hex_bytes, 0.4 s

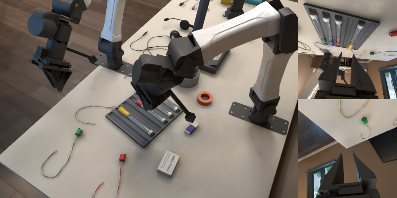R -289 590 567, -35 76 -56, 72 -16 -67, 31. L 6 613 507, -44 81 38, -67 -2 -74, 31. Camera 724, 0 75 66, 100 0 0

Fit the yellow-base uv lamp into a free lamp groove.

80080080080080080096980A7366D680F80D7ED978
